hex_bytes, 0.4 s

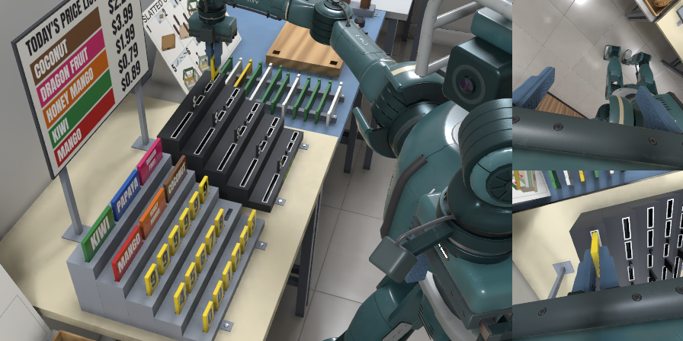R -96 814 1325, 1 100 0, 95 -1 -31, 7. L 182 482 327, 0 100 0, -21 0 98, 110. Base. Camera 1025, 1 67 74, 100 -1 0

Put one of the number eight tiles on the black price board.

7FD7FA8E1800800800FFD800800800800800800000800800800
